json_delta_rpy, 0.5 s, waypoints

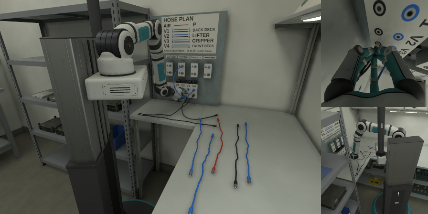R 431 598 97, 75 56 -35, 62 -43 66, 11, tips 0 -13 146, 12 -4 147, 8 11 147, -9 11 147, -13 -4 147. Base. Camera 224 -713 530, 1 93 -37, 100 -2 -2

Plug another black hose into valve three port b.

{"arm": {"position": {"x": -0.4, "y": 1.4, "z": 0.5}, "rotation": {"roll": 9.4, "pitch": -4.5, "yaw": 10.3}, "grip": 0.04, "index": {"index_x": -0.7, "index_y": 0.0, "index_z": 0.5}, "middle": {"middle_x": 0.1, "middle_y": 0.0, "middle_z": 0.0}, "ring": {"ring_x": 7.1, "ring_y": -17.9, "ring_z": -12.0}, "little": {"little_x": 3.1, "little_y": 12.9, "little_z": -3.1}}, "base": {"forward": 0.0, "left": 0.1, "turn_left": 0.0}}
